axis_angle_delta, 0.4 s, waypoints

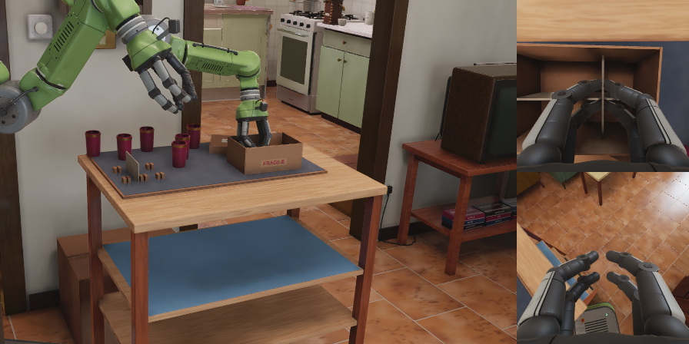R 512 -208 333, 62 -10 -78, -20 -98 -2, 10, tips 18 -13 147, 18 13 146, -18 13 146, -18 -13 146. L 633 381 60, 17 -30 -94, -87 -50 0, 0, tips 18 6 145, 18 -7 145, -18 -6 145, -18 6 145. Base. Camera 725 -1422 618, -4 94 -33, 100 6 6

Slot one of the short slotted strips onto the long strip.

right position: 0.0 0.0 0.0; rotation: 0.03 1.00 0.04 0.1; gripper: 1.0; thumb: 0.0 0.0 -0.1; index: 0.0 0.0 0.0; middle: 0.0 0.0 0.1; ring: 0.0 0.0 0.1
left position: 0.0 0.0 0.5; rotation: 0.49 0.86 -0.15 0.2; thumb: 0.0 -2.3 -1.4; index: 0.0 3.3 -2.2; middle: 0.0 3.1 -2.1; ring: 0.0 -3.3 -2.2
base: 0.0 0.0 0.0
